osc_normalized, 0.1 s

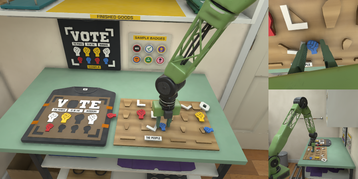R 669 -72 17, 0 0 -100, -77 -63 0, 37. Base. Camera 487 472 648, 42 -67 -61, -84 -54 2

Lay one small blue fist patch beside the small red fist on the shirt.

[0.000, 0.000, 0.000, 0.000, 0.000, 0.000, 0.44, 0.000, 0.000, 0.000]
